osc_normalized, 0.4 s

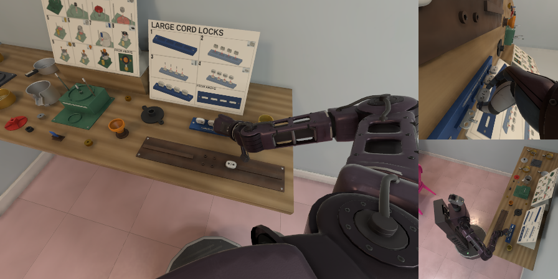R 494 -245 38, 62 -46 -64, 59 80 0, 19, tips 13 17 105, 12 61 105, 6 37 55, -8 35 49, -18 34 45. Base. Head -22 54. Camera 118 -30 551, 54 -22 -81, -38 -93 0

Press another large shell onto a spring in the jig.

[-0.002, 0.002, -0.016, 0.000, 0.000, 0.000, 0.90, 0.000, 0.000, 0.000, 0.000, 0.000, 0.000, 0.000, 0.000, 0.000, 0.000, 0.000, 0.000, 0.000, 0.000, 0.000, 0.000, 0.000, 0.000, 0.000, 0.000]
